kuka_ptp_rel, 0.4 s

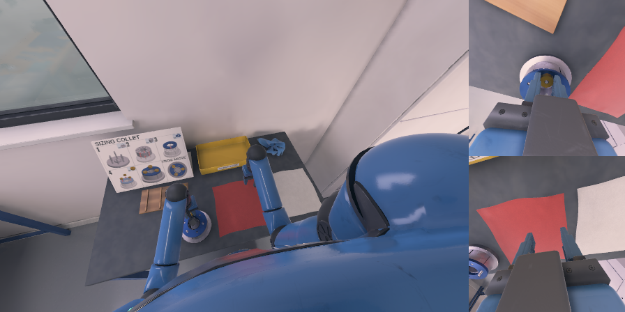R joints 7 1 110 0 -111 2, 430 -259 117, 0 1 -100, -15 -99 -1, 54. L joints -25 0 104 0 -106 26, 398 70 82, -2 1 -100, 2 -100 -1, 25. Torso joints 810. Base. Camera 97 -28 876, 54 -22 -81, -38 -92 0

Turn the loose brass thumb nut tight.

L: PTP_REL {A1 -0.08, A2 -0.20, A3 0.22, A4 -0.15, A5 0.27, A6 -33.39}
L: GRIP(21.6)
